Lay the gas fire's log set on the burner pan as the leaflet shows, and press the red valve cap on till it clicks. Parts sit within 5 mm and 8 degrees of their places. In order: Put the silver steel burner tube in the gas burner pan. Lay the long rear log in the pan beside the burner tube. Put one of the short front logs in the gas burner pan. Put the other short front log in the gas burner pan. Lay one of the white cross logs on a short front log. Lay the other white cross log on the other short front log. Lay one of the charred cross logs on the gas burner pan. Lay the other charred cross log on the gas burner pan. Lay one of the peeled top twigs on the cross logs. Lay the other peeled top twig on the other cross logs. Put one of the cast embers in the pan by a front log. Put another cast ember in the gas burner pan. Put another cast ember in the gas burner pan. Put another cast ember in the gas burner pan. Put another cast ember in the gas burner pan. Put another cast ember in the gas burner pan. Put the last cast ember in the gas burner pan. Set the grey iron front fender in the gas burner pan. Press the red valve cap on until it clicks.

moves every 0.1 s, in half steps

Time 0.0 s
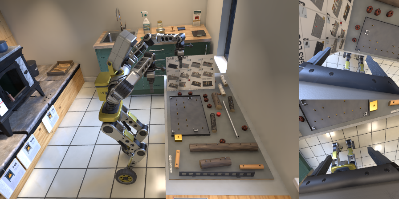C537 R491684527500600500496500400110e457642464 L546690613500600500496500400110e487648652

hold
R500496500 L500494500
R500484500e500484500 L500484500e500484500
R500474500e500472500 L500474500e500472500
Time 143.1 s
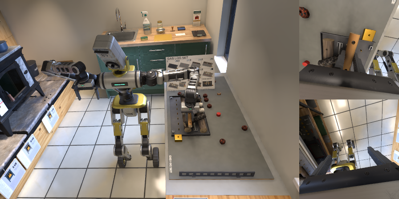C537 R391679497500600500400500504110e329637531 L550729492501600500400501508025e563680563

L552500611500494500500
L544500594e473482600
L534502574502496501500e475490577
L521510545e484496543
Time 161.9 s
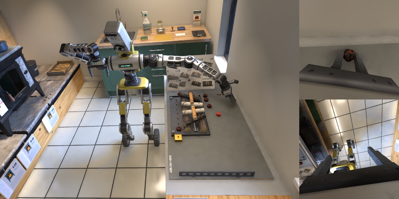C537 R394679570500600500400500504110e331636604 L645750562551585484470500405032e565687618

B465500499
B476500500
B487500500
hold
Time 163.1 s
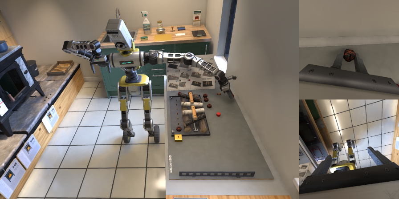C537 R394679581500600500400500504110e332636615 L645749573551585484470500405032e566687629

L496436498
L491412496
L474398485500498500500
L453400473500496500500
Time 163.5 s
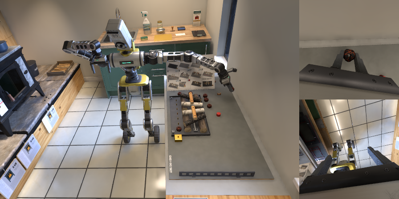C537 R394679581500600500400500504110e332636615 L643732572551585484470500405032e566684633

L427424459500494500500
L407452449502494501500
L395478441502492501500
L389494436499492502500
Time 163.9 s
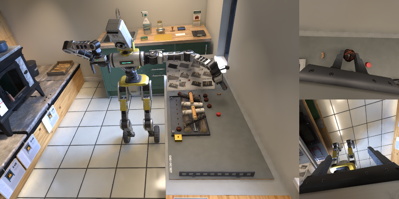C537 R394679581500600500400500504110e332636615 L622720560551585487476500403032e566683634

L388502438499492502500
L388504438502494501500
L390504439502494501500
L390502439500492500500
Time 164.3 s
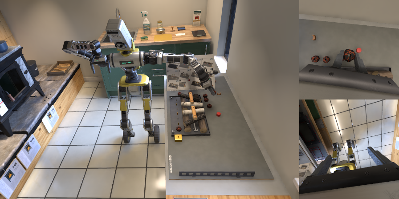C537 R394679581500600500400500504110e332636615 L598720547552585490481500402032e565685625

L390500439500492500500e483508434
L390500439500492500500e476502429
L391500440500492500500e468506423
L391502441500494500500
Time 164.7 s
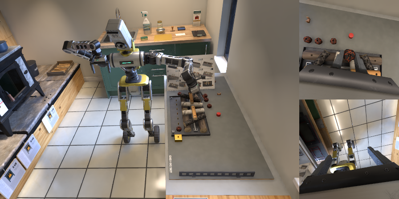C537 R394679581500600500400500504110e332636616 L575720534553585493487500401032e560687610

L391502441500494500500
L391502440500492500500
L391502440500492500500
L391508440500494500500
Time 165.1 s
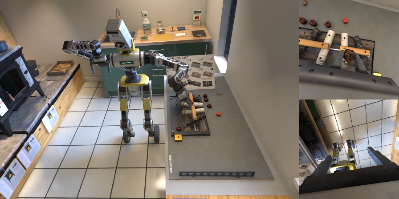C537 R394679581500600500400500504110e332636616 L552721521553585496492500400032e548689592

L396526444500494500500e427504430
L407548449500494500500
L430574460
L454594476499498502500
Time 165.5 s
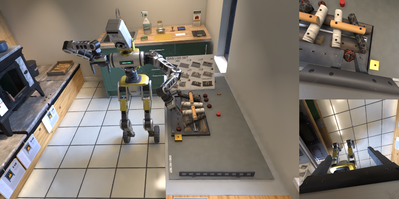C537 R394679581500600500400500504110e332636616 L534733511553585498496501400032e533692579

L479590488
L493574497498500499500
L498552499
L500532500
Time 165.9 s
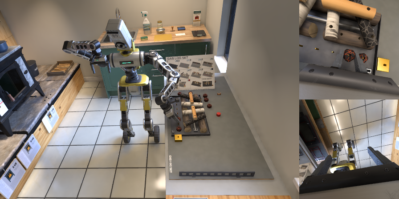C537 R394679581500600500400500504110e332636616 L532747510553584498496500400032e530699578

L500514500
hold
hold
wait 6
L501500498
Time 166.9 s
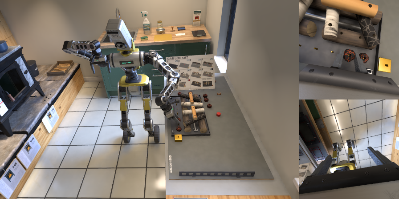C537 R394679581500600500400500504110e332636616 L532748510553585498496500400032e530700578

hold
hold
hold
L498508499
L500518500
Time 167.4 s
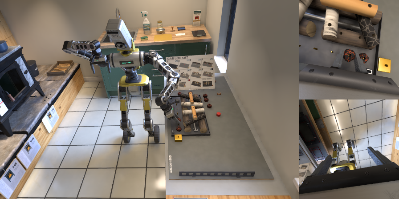C537 R394679581500600500400500504110e332636616 L532749510553585498496500400032e530700578

L500526500502500501500
L500528500
L498524499
L500520500
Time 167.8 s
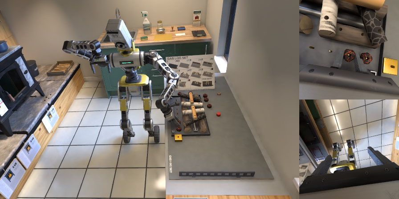C537 R394679581500600500400500504110e332636616 L532754510553585498496501400032e528703578

hold
L500504500
hold
hold
L500500500500500500515
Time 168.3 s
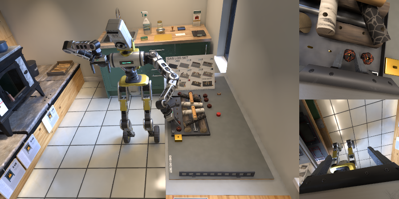C537 R394679581500600500400500504110e332636616 L532755510553585498496500400032e528703578

hold
hold
hold
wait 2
L494488499
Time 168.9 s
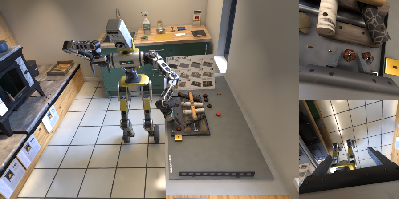C537 R394679581500600500400500504110e332636616 L532755510553585498496501400047e528703578

L487470500e502482496
L473442501e500470491
L467420504
L473406511500500504500
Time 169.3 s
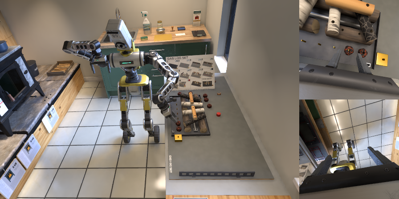C537 R394679581500600500400500504110e332637616 L526742510553585498496500400047e528698577

L490404522500500509500
L528422535500498513500
L561448549503498517503e573464548
L589476555504500520500e585468564
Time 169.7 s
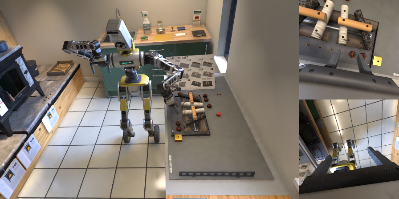C537 R394679581500600500400500504110e332637616 L534727519544590499496500400050e538691582

L599492558501500521500
L603500558500500522500
L603502558500500522500
L603502558501500521500
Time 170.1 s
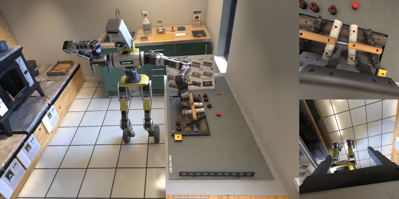C537 R394679581500600500400500504110e332636615 L556727531529596499496500400050e554689599

L603502558501498521503
L603502558501498521500
L603502558501500521500
L603502558501500521500
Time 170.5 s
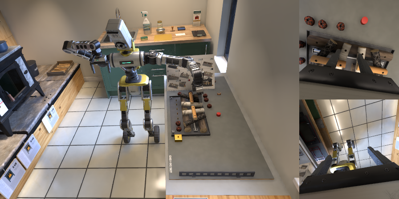C537 R394679581500600500400500504110e332636615 L575727542515599499496500400053e561688613

L600508556501500521500
L588532548500500518500
L572554541502500514500
L547564527501500507500
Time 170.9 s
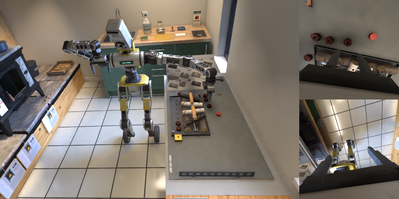C537 R394679581500600500400500504110e332636616 L595735554501600500496500400053e563688618

L524560514500500504500
L509544504
L502528501
L500514500
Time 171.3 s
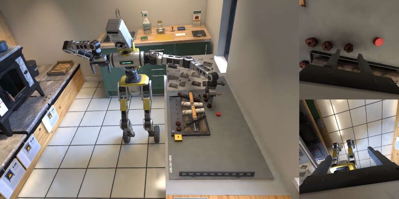C537 R394679581500600500400500504110e332636616 L597744555499600500496500400053e563690618

hold
hold
hold
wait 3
L500516500
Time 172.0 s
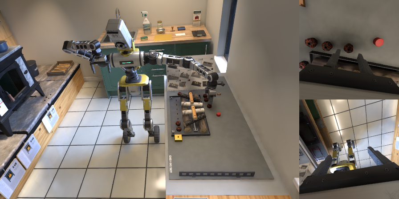C537 R394679581500600500400500504110e332636615 L597744555500600500496500400053e563690618

L500534500
L500552500
L500558500
L499548502
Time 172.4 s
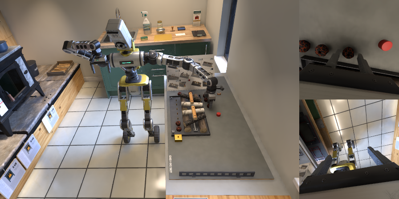C537 R394679581500600500400500504110e332636615 L597755555499600500496500400053e562692617

L501530503
L500514500
L500504500
hold
hold
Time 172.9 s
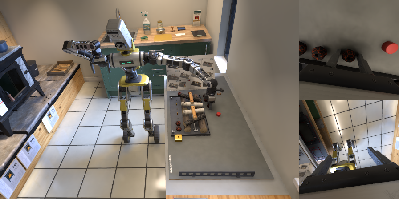C537 R394679581500600500400500504110e332636615 L597758555500600500496500400053e562693617

L500500500500500500460
L500500500500500500460
L500500500500500500460
L501500498500500500490
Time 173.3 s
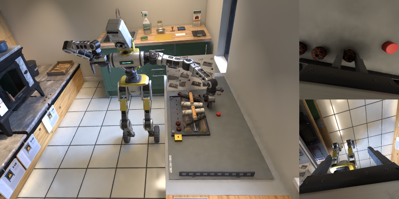C537 R394679581500600500400500504110e332636615 L597758555500600500496500400034e562693617

L500500500500500500490
L498498499500500500490
hold
L500500500
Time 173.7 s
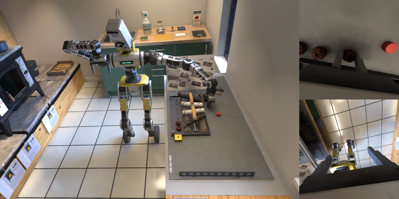C537 R394679581500600500400500504110e332636615 L597758555500600500496500400034e562693617

hold
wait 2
L500484500
L500464500
L500430500
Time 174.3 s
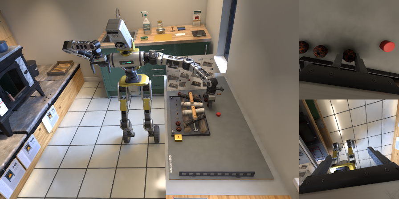C537 R394679581500600500400500504110e332636615 L597754555500600500496500400034e562692618

L500402500e505472503
L498384499e503468499
L493382497e498472490
L475402488
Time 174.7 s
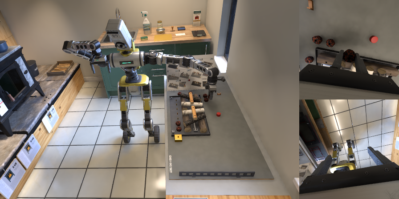C537 R394679581500600500400500504110e332636615 L596731555500600500496500400034e563687618

L449430476
L419462461
L395486450
L383498444
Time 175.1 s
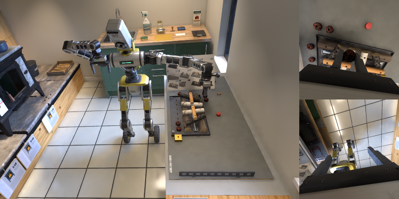C537 R394679581500600500400500504110e332636615 L581721547500600500496500400034e562686614

L381502443
L381502443e478502452
L382500446
L382498446
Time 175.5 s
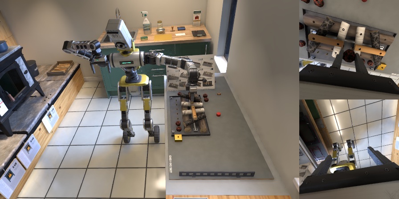C537 R394679581500600500400500504110e332636615 L556722535500600500496500400034e557687604

L386504446
L402520454
L424542464
L455574479
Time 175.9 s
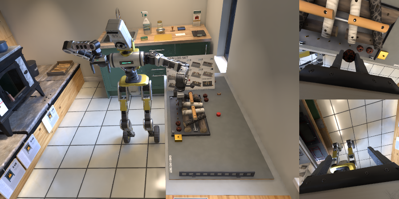C537 R394679581500600500400500504110e332636616 L535726525500600501496501400034e549690593

L480598491
L495596497
L500580500
L500554500
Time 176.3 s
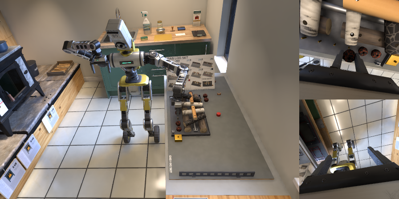C537 R394679581500600500400500504110e332636616 L532745524500600501496501400034e548697594

L502532501e503502504
L500514500e502498501
hold
hold
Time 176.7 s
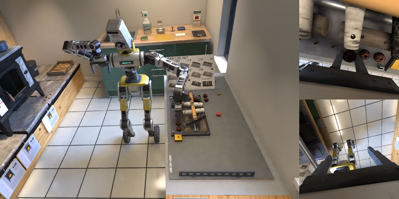C537 R394679581500600500400500504110e332637616 L532749524500600500496500400034e549698594

hold
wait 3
L502510501
L502520501
L502526501
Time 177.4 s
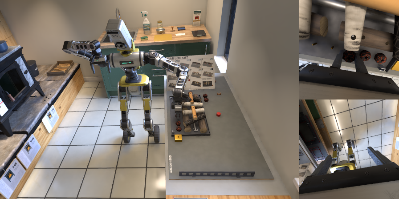C537 R394679581500600500400500504110e332637616 L532751524500600500496500400034e549698594

L500526500
L500524500
L502520501
L502512501
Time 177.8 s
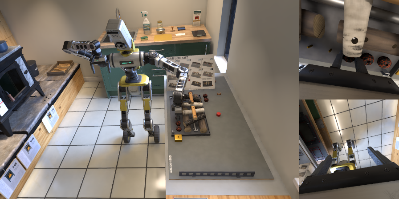C537 R394679581500600500400500504110e332637616 L532756524500600500496500400034e548700594

hold
hold
L500500500500500500513
hold
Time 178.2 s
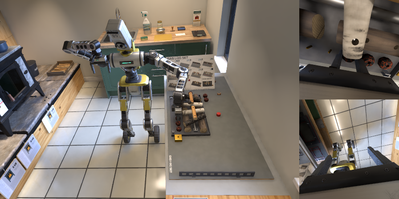C537 R394679581500600500400500504110e332637616 L532757524500600500496500400036e548700594

hold
hold
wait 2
L500486500
L500470500
